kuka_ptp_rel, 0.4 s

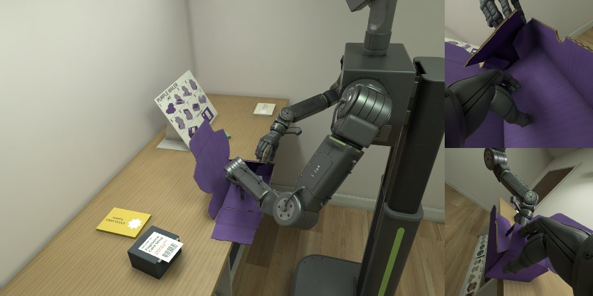R joints 3 50 -38 113 95 -33 -64, 366 -93 892, 14 45 -88, 28 84 47, 71, tips 13 0 106, 18 85 106, 3 83 105, -11 83 102, -23 82 89. L joints 24 26 -49 91 57 -58 -39, 437 40 814, 0 0 -100, -25 97 0, 60, tips 12 -2 104, 18 -75 105, 4 -75 104, -10 -76 102, -23 -77 91. Torso joints 815. Base. Camera 145 979 1629, 31 -79 -53, -94 -32 -7

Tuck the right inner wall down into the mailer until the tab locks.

R: PTP_REL {A1 -15.94, A2 -8.74, A3 9.96, A4 6.64, A5 -35.27, A6 5.77, A7 28.71}
R: GRIP(70.9)
L: PTP_REL {A1 0.02, A2 0.12, A3 0.05, A4 0.34, A5 -0.03, A6 -0.18, A7 0.22}
L: GRIP(58.4)
SET_torso({t1 -1.5})
